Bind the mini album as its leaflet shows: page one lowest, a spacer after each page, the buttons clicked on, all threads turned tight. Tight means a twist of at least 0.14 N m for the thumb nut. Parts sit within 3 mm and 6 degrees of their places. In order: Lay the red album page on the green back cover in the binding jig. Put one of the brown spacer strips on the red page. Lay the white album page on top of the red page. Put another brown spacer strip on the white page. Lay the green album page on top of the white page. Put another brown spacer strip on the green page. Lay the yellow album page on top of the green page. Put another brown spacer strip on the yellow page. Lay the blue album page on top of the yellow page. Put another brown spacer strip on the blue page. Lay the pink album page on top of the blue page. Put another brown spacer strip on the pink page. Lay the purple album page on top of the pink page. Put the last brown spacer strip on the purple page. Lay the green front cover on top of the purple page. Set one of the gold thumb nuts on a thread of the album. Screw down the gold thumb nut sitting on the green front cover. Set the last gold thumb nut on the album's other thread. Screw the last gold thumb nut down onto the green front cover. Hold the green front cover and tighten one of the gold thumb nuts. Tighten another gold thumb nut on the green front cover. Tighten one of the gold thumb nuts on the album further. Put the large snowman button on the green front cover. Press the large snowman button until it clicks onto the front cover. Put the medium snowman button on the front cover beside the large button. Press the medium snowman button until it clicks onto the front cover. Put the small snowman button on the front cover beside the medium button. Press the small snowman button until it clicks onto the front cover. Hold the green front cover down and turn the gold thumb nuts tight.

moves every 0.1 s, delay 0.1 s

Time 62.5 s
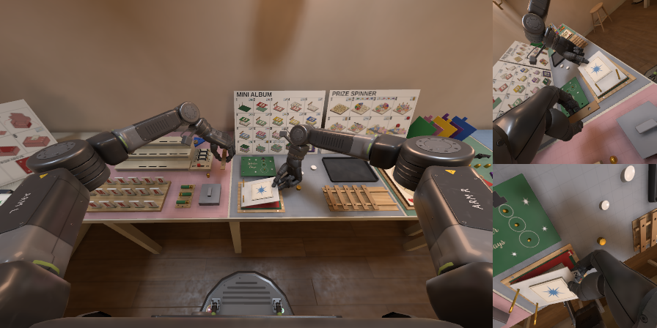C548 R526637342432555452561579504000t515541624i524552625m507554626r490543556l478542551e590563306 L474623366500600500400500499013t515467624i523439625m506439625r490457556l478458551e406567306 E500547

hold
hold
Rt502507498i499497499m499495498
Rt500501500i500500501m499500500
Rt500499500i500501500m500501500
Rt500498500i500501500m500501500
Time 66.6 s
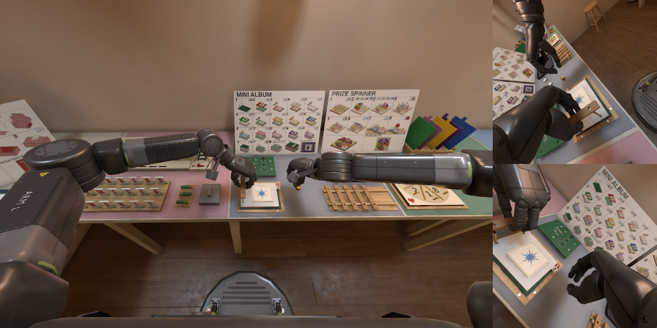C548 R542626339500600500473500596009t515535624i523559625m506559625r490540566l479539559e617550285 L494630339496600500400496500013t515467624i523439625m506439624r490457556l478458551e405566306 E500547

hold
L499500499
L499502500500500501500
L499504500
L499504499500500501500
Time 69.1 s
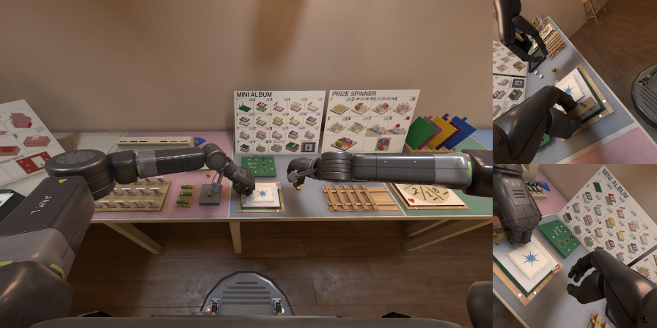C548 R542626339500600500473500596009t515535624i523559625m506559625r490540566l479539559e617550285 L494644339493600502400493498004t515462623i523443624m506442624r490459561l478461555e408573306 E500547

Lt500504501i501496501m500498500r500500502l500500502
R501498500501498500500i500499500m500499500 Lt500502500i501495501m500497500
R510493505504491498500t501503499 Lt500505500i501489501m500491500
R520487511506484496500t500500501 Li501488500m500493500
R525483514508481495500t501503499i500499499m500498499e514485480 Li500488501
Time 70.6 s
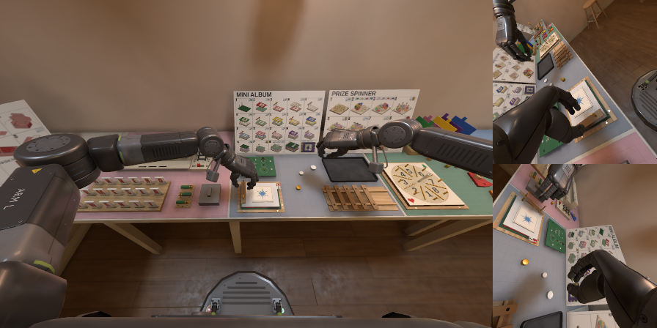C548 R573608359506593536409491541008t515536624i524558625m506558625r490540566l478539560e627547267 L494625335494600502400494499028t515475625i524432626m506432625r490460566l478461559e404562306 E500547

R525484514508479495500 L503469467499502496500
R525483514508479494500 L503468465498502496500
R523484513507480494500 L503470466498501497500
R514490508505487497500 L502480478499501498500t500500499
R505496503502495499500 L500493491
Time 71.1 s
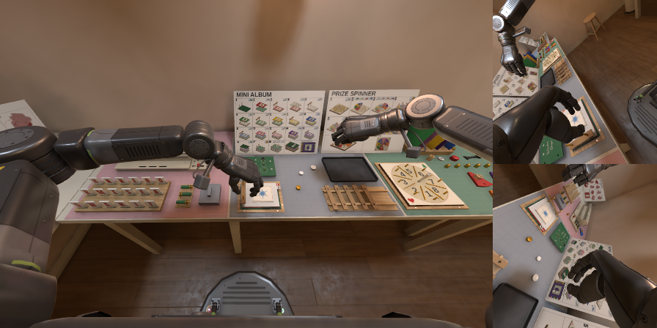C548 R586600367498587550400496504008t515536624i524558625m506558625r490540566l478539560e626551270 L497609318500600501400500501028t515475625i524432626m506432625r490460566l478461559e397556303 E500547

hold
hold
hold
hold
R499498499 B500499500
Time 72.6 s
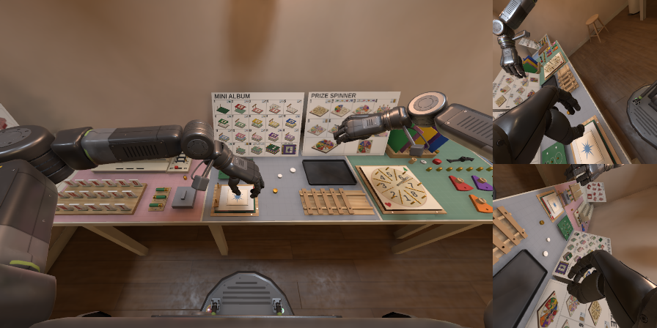C548 R587599367498587550400496502008t515536624i524558625m506558625r490540566l478539560e626551271 L497608317500600500400500502028t515475624i524432626m506432625r490460566l478461559e398555303 E500547

B509442502
B509439502
B509438502
B509436501
B510437501
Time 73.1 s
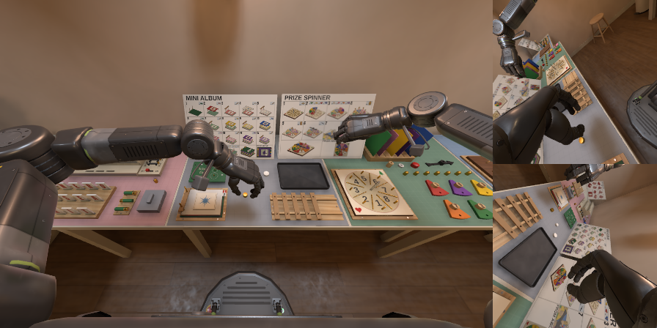C548 R586600367498587550400496502008t515536624i524558625m506558625r490540566l478539560e626551271 L497608317500600500400500502028t515475624i524432626m506432625r490460566l478461559e397555303 E500547

B510438502
B509439502
B508442501
B508444501
B508448502
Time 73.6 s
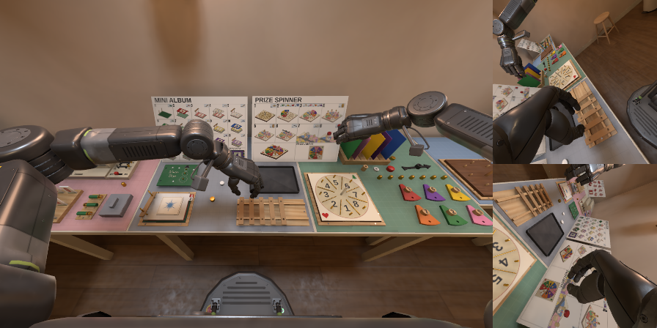C548 R586600367498587550400496502008t515536624i524558625m506558625r490540566l478539560e625551271 L497608317500600500400500502028t515475624i524432626m506432625r490460566l478461559e396555303 E500547

B507452502
B506457501
B506462501
B505468501
B504474500
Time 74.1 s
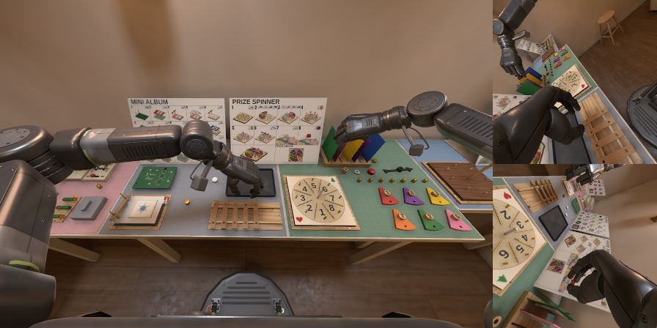C548 R586600367497587550400496502008t515536624i524558625m506558625r490540566l478539560e623551271 L496608317500600500400500502028t515475624i524432626m506432625r490460566l478461559e394555302 E500547

B503481500
B502487500
hold
hold
hold
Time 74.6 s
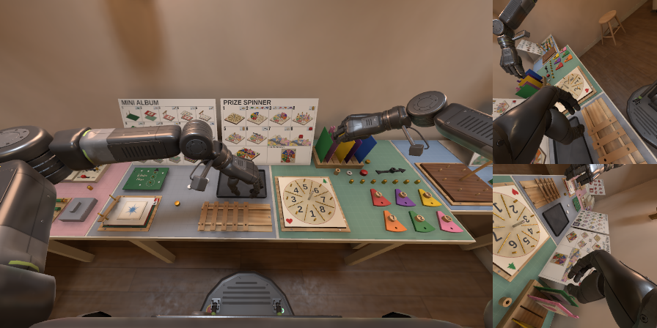C548 R585600367497587550400496502008t515536624i524558625m506558625r490540566l478539560e625551271 L496608317500600500400500502028t515475624i524432626m506432625r490460566l478461559e395555302 E500547

hold
hold
R503500518 L502519499
R503500537 L502540498
R501500545 L502549499
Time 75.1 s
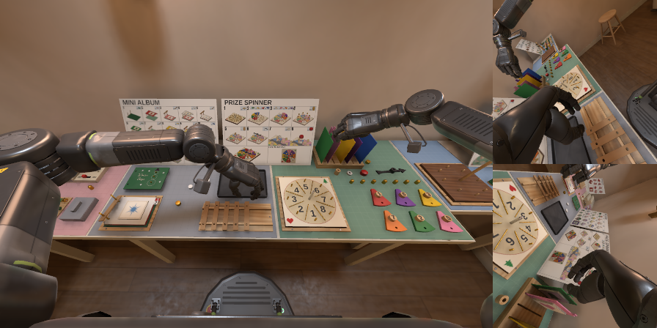C548 R587600376497587550400496502008t515536624i524558625m506558625r490540566l478539560e621552279 L497617317500600500400500502028t515475624i524432626m506432625r490460566l478461559e397560303 E500547

R501501542500500499500 L501547500e508523501
R502507531 L502546498
R502511519 L502543497
R501507509 L501527497
L500508498
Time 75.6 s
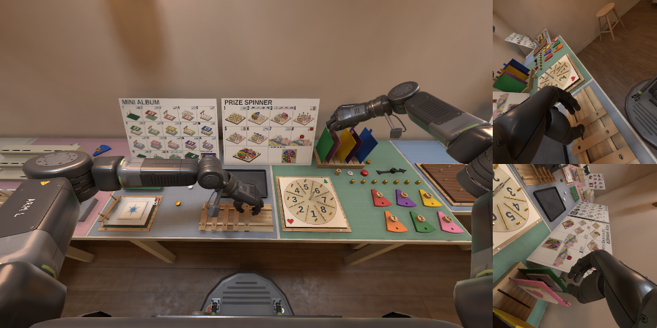C548 R588604390498587550400496501008t515536624i524558625m506558625r490540566l478539560e609555293 L499640316500600500400500502028t515475624i524432626m506432625r490460566l478461559e401572302 E500547

R499498499
L499499499500499500500
hold
hold
hold
hold
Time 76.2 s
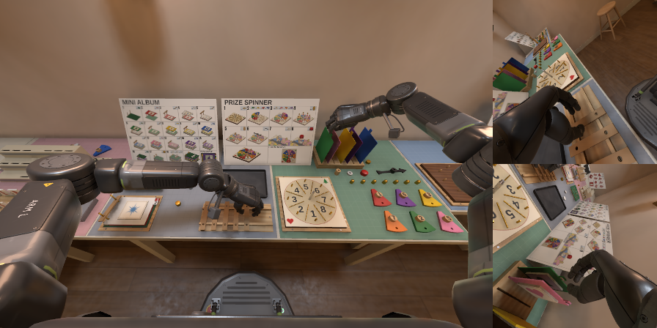C548 R588604390498587550400497502008t515536624i524558625m506558625r490540566l478539560e609555293 L499640317500600500400500501028t515475624i524432626m506432625r490460566l478461559e401572302 E500547

L499498499
R498498498
hold
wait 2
R499503500 L498506499500501500500
R498508500 L497513498
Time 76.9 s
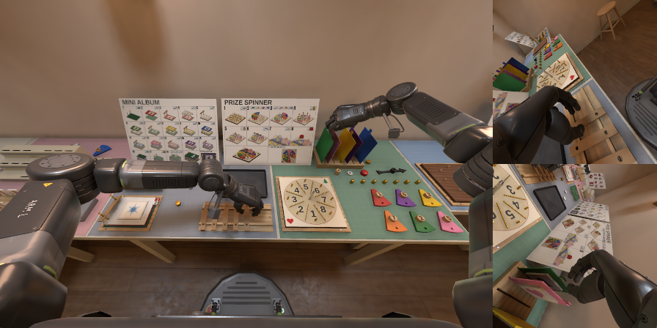C548 R588604390498587550400497502008t515536624i524558625m506558625r490540566l478539560e609555293 L499640317500600500400500501028t515475624i524432626m506432625r490460566l478461559e401573302 E500547

R498511500 L497513498
R498510500e497502503 L499509499
R498508499 L500507499
R499506498 L499506499
R499507498499501500500
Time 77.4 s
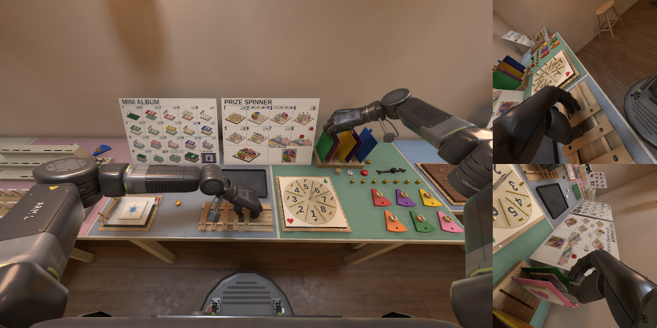C548 R588609391498587550400497502008t515536624i524558625m506558625r490540566l478539560e608557294 L498646316500600500400500502028t515475624i524432626m506432625r490460566l478461559e402575302 E500547

R499507499 L499500499
R499506499
R499506499
hold
R498500499
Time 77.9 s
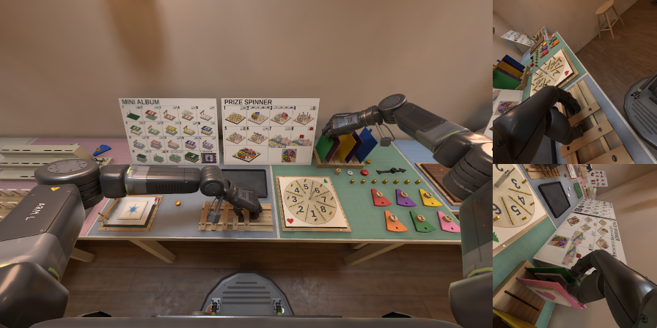C548 R588614391498587549400497503008t515536624i524558625m506558625r490540566l478539560e608559294 L498647316500600500400500502028t515475624i524432626m506432625r490460566l478461559e402576302 E500547

hold
hold
Rt500502500i500498500m500498500 Lt500498500i500504500m500503500
Rt500504500i500496500m500496500 Lt500496500i500506500m500505500
Ri500496500m500495500 Li500506500m500505500
Rt500504500i500495500m500495500 Lt500497501m500505500
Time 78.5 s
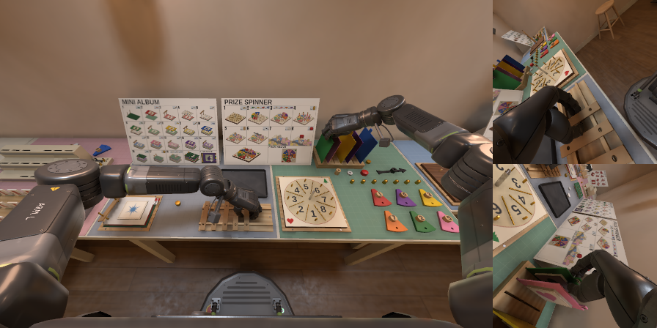C548 R588614391498587549400497503002t515538624i524555625m506555625r490540566l478539560e607559294 L498647316500600500400500502020t515472624i524437626m506436625r490460566l478461559e402576302 E500547

Rt500502500i500495500m500496500 Lt500497501m500503500
Rt501505498i499498499m500499499r500500499l500500499 Lt500496500
Rt501512496i498497498m499497498r500500497l501500497 Lt500495498i499505499m500503499
Rt502516493i498495497m499495496 Lt501490497i499508498m500505498r500500497l501499498
Rt502514494r500500497 Li499507498
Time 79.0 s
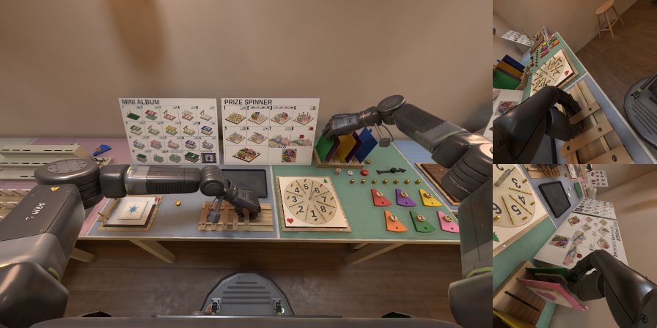C548 R588614391498587549400497503000t515540624i523554625m506554625r490540564l479539558e607559294 L498646316500600500400500502015t515469624i524440626m506439625r490460566l478461559e402576302 E500547

Rt502514495i499493497m500493496r500500497l501500497 Lm500505498r500500497l501499497
Lt501491498r500500497
Rr500500497 Lt501492498i499504499m499504499l500500498
Rr499500497l500500498 Lt501493498m499503499r500500497l500500498
Lt501494498i500503499m499502499l500500498
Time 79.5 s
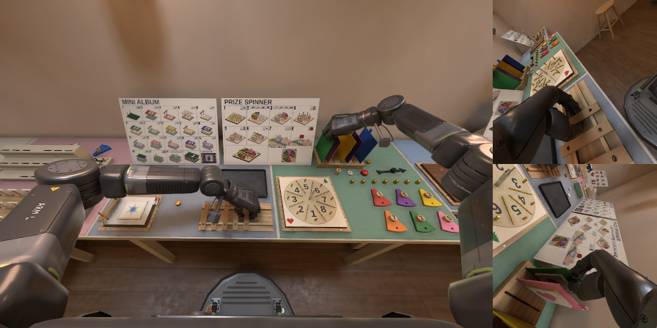C548 R588614391498587549400497502000t515541624i524553625m507553625r491540560l480539555e607559294 L498646316500600500400500502014t515469624i524441626m506440625r490460561l479460556e402576302 E500547

R499497499m499493497r500501497l500500498 L499497499t501496499i500503499m500502499r500499498l500499498
R499489499 L499487499l500499499e501490503
R499479499 L499476500t501493499i499504499r500498500
R499475498r499501499l500501499 L497472502500499500500t501492498m500503499r499499500
R499474498 L492472506500496500500r499499499l500500499
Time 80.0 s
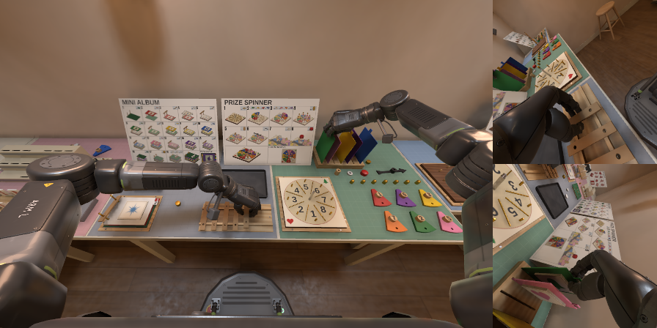C548 R588609391498587549400497502000t515541624i524553625m506553625r491541557l479539552e608557294 L498640316500600500400500502015t515470624i524441626m506440625r490459559l479459553e401572302 E500547

R499464499 L483469515500491500500t500493498
R499453498t501513495r500502499l500501499e501478499 L476468523500487500500t500495499
R499451489e509476489 L470468529500485500500m500502499r500500501l501500501
R499458478e518480480 L468469530500484500500t500496499i500503499
R499474462e530488465 L467470532500483500500r500500502
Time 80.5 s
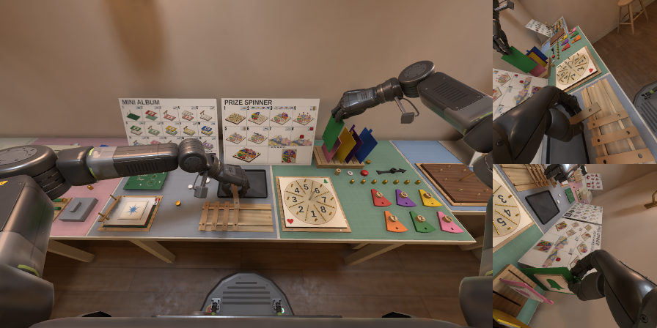C548 R588588388499587549400497503000t515541624i524553625m506553625r490543556l478541551e611548291 L487624328500600500402500481015t515470624i524441626m506440625r490458559l479459553e392563298 E500547

R499489450e534497454 L468470532500482500500t501496499l500501501
R497497447498502500500e530500454 L468470531500483500500l500501501
R494499449494506500500e523499459 L469471530500484500500t501495499
R487501458486514501500 L480483518500490501500t501494499
R482503469478522501500 L492494506
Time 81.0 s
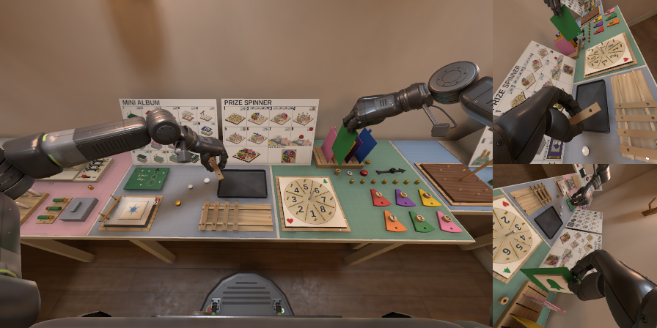C548 R586584363502590544401498510000t515541624i524553625m506553625r490543556l478541551e626545270 L470609345500600500413500452015t515470624i524441625m506440625r490458560l478460555e383555292 E500547

R480505482473526500500
R479507492472528500500 L500500500
R480507496471530500500e483484526 Lt501496499
R481507496471530500500e481484526 Lm500501500
R481507496472530500500e479486527 Lt500497499i499502500r500501501l501500501
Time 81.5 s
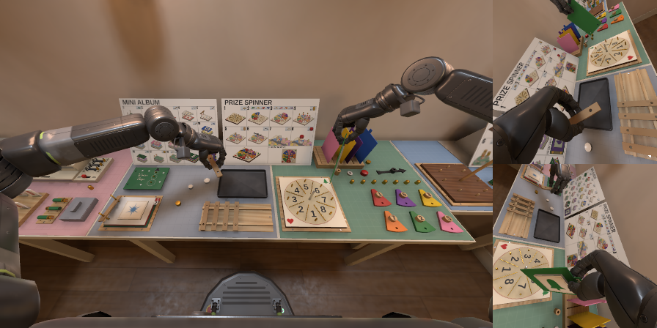C548 R576588353511599490418514555000t515541624i524553625m506553625r490543556l478541551e623538274 L470608346499600500413499451015t515470625i524441625m506440625r490458560l478460555e384554292 E500547

R481508496472530500500
R482508496472530500500 Lr500501502
R483510496472530500500 Ll500500501
R484510495472530500500
R484510494472529500500e482502518 Lt501497500i500502499r500500501l500500501
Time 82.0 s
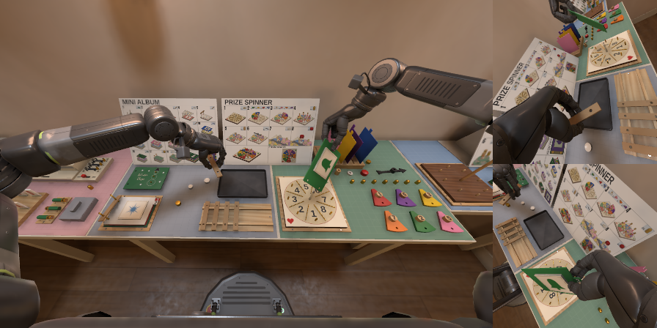C548 R566593349490579440456551574000t515541624i524553625m506553625r490543556l478541551e612535288 L470608346499600500413499451015t515470624i524441626m507440625r490459562l479460556e384554292 E500547

R484511493472529500500
R484510493472529500500
R485511492472529500500e494519510 Lt501497499
R485511491472530500500e499521506 Lr500500501l501500501
R485511490472530500500e503522501
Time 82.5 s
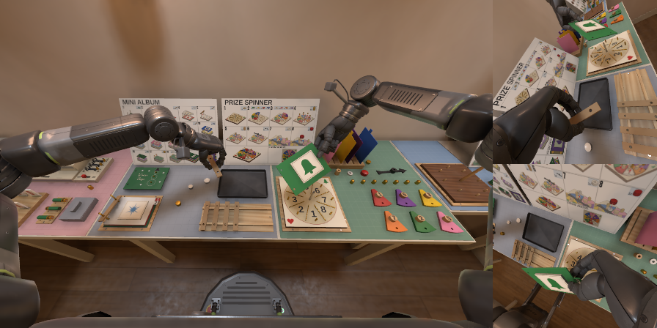C548 R555598345445536425496589546000t515541624i524553625m506553625r490543556l478541551e605542296 L470608346500600500413500451016t515471625i524441626m506440625r490459563l479460557e384554292 E500547

R484511490472530500500e506524499 Lt500498500
R484510490472529500500e509522493 Lt500495499
R485510489473528500500e512522490 Lt500494498i500503499m500502499r500500499l500500499
R490504493483517500500e508514492 Lt501495499r500500498l500500498
R497502497494506500500
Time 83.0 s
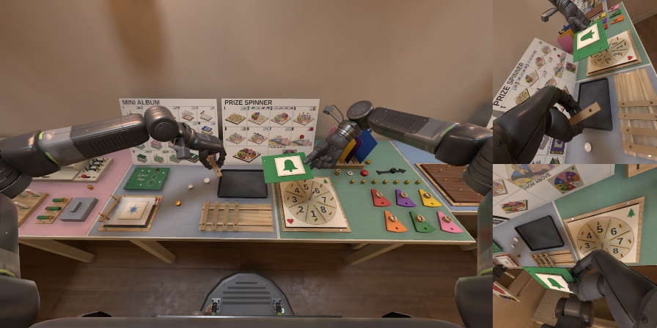C548 R546602341414507449507600501000t515541624i524553625m506553625r490543556l478541551e609551293 L470608346500600500413499451015t515470624i524441626m507440625r490459563l479460557e384554292 E500547

Lt501493499i499503499m500503499
Lr500499498l500500499
Lt501494498l500499499
Lt501495499m499502500
Lt500496499
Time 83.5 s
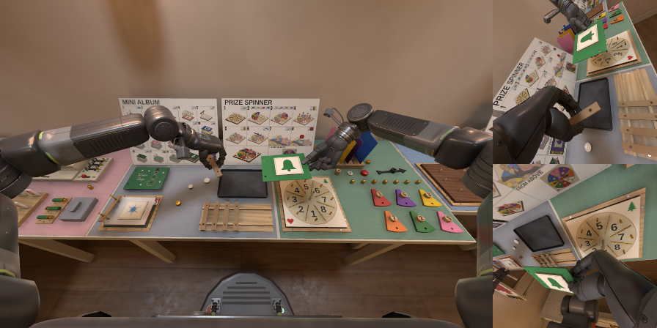C548 R546602342413506450507600499000t515541624i524553625m506553625r490543556l478541551e610553292 L470608346500600500413499451015t515470624i524441626m507440625r490459561l478460555e384554292 E500547

R500499498 Lr500500501l501501501
L500499499t500497499i500502499
R500499499 Li500502500m500501499r500501502
Ll500500501
Lt501496499l500500501
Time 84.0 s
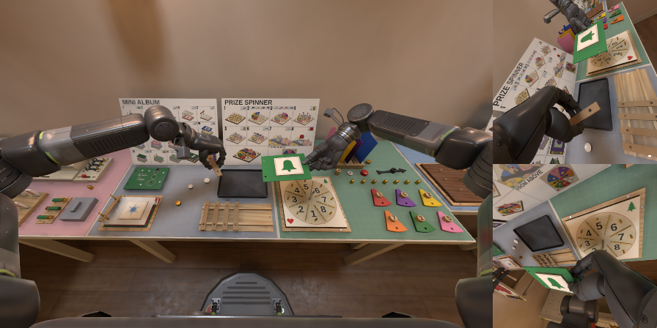C548 R546603341413506450507600499000t515541624i524553625m506553625r490543556l478541551e610553292 L470608346499600500413499451015t515471624i524441626m506440625r490459562l479460556e384554292 E500547

Lt501495499i499503499m500502499 B500502500
B499507500
Lr500500499l500500499 B498515500
Lt501494499 B497523501
Lt501493499r500499498 B496531501
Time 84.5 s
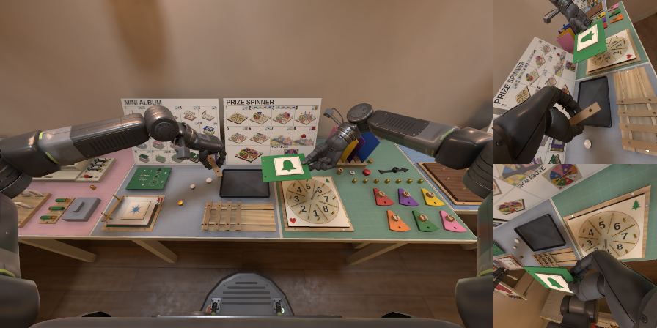C548 R545603341413505450507600499000t515541624i524553625m506553625r490543556l478541551e609553292 L469608345499600500413499451015t515470624i524441626m506440625r490460562l478460556e382554291 E500547

Ll501499499 B494538501
Lt500495499 B493545501
Lt500496499 B493550501
Lt500497499 B493555501
Lr500500501l500501501 B492559501
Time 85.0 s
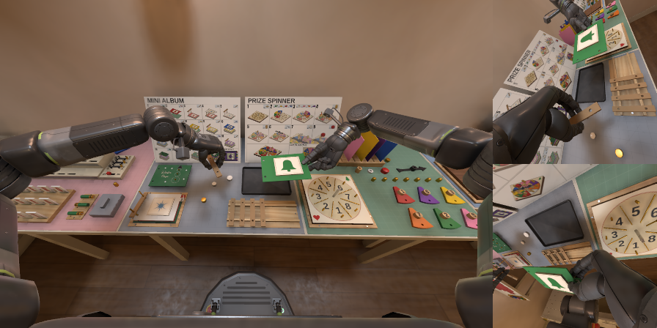C548 R546602341413506450507600499000t515541624i524553625m506553625r490543556l478541551e610553292 L469608346499600500413499451015t515471625i524441626m506440625r490459561l479460555e383554292 E500547

Lm500501500r500501502 B491563501
Lt500497500i500502500l500501502 B491565502
B490567502
Lt501496499i500502499m500502499 B490567501
Lm500501499 B491568501
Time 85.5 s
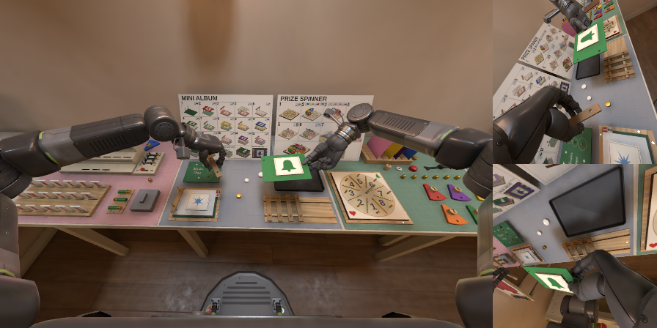C548 R546603341413506450507600499000t515541624i524553625m506553625r490543556l478541551e614553293 L470608345499600500413499451016t515471625i524441626m506440626r490460563l479461557e387554292 E500547

Lt501497499r500500501 B491566502
Lm500501500 B491564502
Lt500495499m500502500 B491560501
Lt501492498i499503499m500503499r500500499l500499499 B492556501
Lr500499498l500499498 B493551501
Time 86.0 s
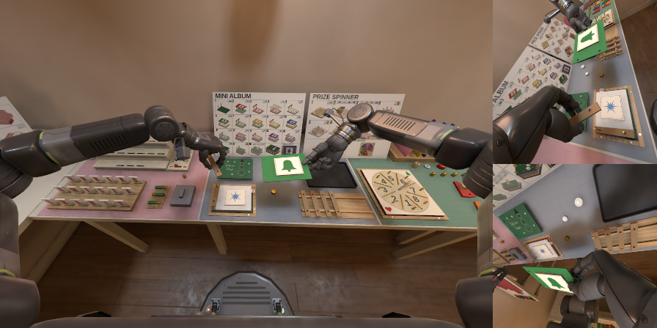C548 R546602341413506450507600499000t515541624i524553625m506553625r490543556l478541551e611553292 L470608346500600500413500451015t515470624i524441625m506440626r490460563l479461557e384554292 E500547

Lt501494499 B494545501
Lt501495499m500502499r500499498 B494540501
B495532501
Lt500495499 B497525501
B498518500
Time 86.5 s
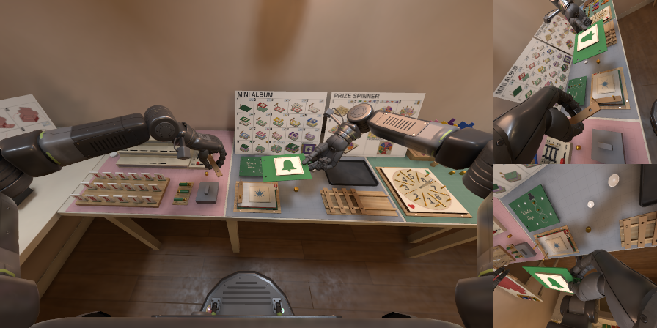C548 R547602341413506450507600499000t515541624i524553625m506553625r490543556l478541551e613553293 L470608346500600500413500451015t515470625i524441625m506440625r490458561l478460555e386554292 E500547

Lt500496499r500501500 B499510500
Lr500501501
R502499499 Ll501500501
Li500502500
Lt501495499
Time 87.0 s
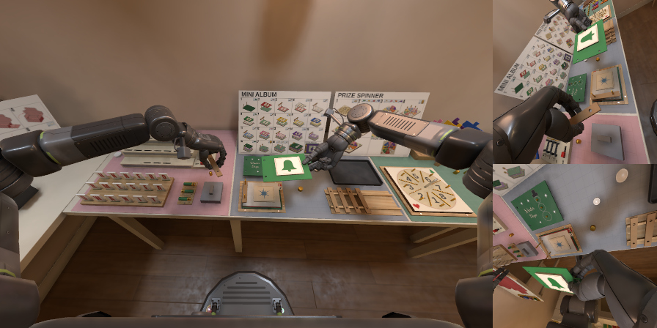C548 R546603341413506450507600499000t515541624i524553625m506553625r490543556l478541551e610553292 L470608346499600500413499451015t515471625i524441625m506440625r490459561l479460556e384554292 E500547

hold
hold
Lt500496499m500501500
Rt500513495i498494498m499492496l500501500 Lt500497499
Lr500500501
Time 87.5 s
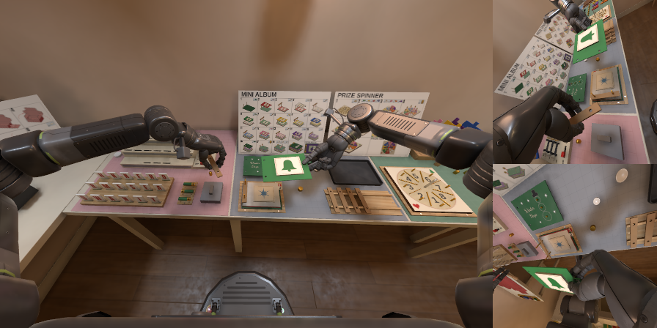C548 R546602341413506450507600499000t515541624i524554625m506553625r490543556l478541551e610553292 L470608346500600500413499451015t515471624i524441626m506440625r490459562l479460556e384554292 E500547

Ll500501501
R495505499 L501502504500503500500r500500502
R484519498500501500500 L504508514500511500500
R476531498 L506514522500516499500t501496499m500502499
R473535499501502499500 L508516526500518499500t501495499r500500499
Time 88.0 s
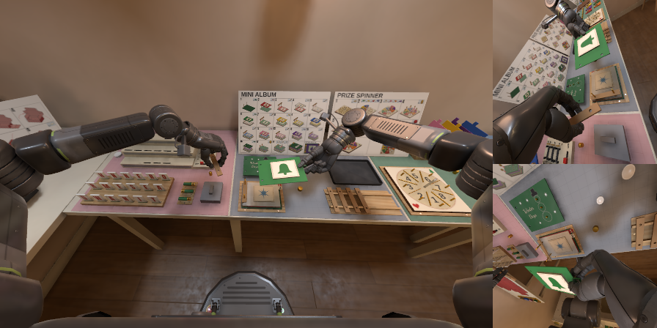C548 R540610341413506451507600499000t515541624i523554625m505553625r490543556l478542551e608557295 L471612351500600499407500463015t515471624i524441626m506440625r490459564l479461557e388558296 E500547

R475533499 L508515526501518500500
R479528498e488512508 L508515525501518500500t500494499i499503499l500499499
R484523498e489512507 L507515524501518500500t500495499r499499498
R488520498e492516503 L507515524501518500500
R491516499500501500500e494515501 L506511519501514499500
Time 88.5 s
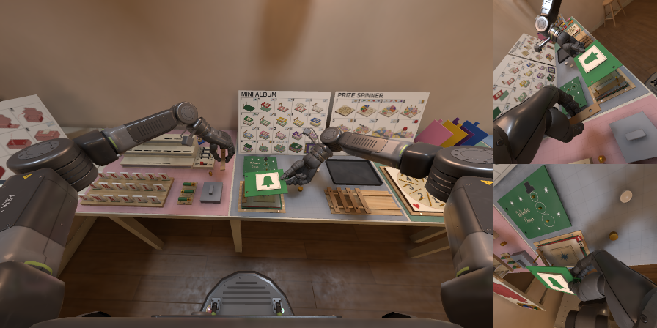C548 R531624341413507452508600500000t515541624i523554625m505553625r490543556l478542551e603563297 L475620364500600500400500493015t515470624i524441626m507440625r490459562l479460556e402564304 E500547

R496507499e497508500 L503505509501507500500t501496499i500502499
L500501501501502500500
Lr500500501
R499499499 Lt501494499
Lt501493499i499503499m500503499r500500499
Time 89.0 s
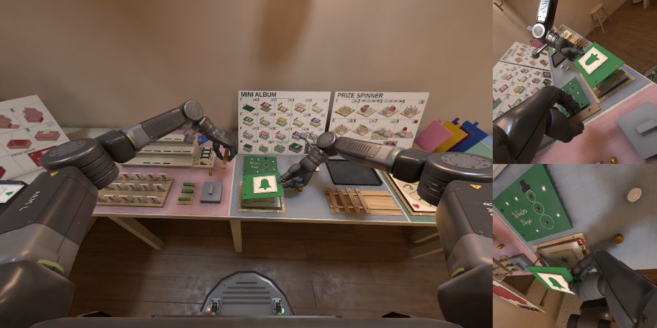C548 R529628341412507453508600500000t515541624i523554625m505553625r490543556l478542551e602567298 L477623368501600500400501503015t515471624i524441625m507440625r490459562l478460556e410567308 E500547

L499499500t501492499i499504499l500500499
Lt500494499r500500498l500500498
R500499498501500500500 Lt500496499i500503499m499502499
R500499498503502501500 Ll501500500
R500500499505503502500 Lt500497499r500500501l501500501
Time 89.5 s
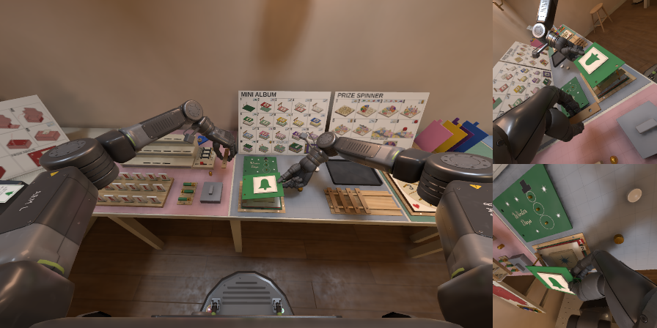C548 R529628341412507453508600501000t515541624i523554625m505553625r490543556l478542551e602567298 L477623368500600500400500503015t515471625i524441625m506440625r490459560l478460554e410567308 E500547

R500500499504502502500t499513495i499492497m500493496 Li500502500m500501500r500500502l501500502
Lr500500502l500501502
Lr500500502
Lt500497499l500501501
Li499501499r500500502l501500501
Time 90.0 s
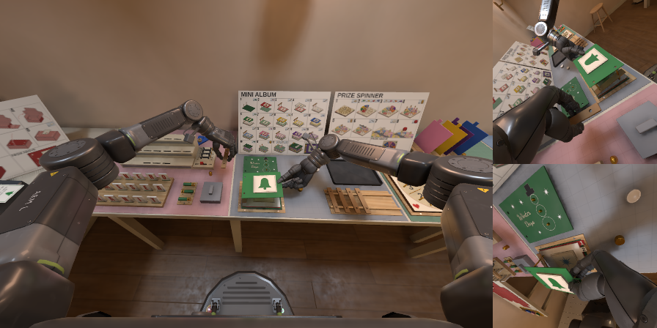C548 R529629341411507456505600505000t514540624i524553625m506553625r490543556l478542551e604568296 L476623368500600500400500503015t515471625i524441626m506440626r490459563l478461557e410567308 E500547

R499499500499500500500
R499501500498500499500
R499502500498500499500 Lt501495499i500502499m500502499
R499502499498500499500 Lt501491498i500504499m500503498r500500498l500500499
R500503499 Lt501490498m500504498r500500497l500500498
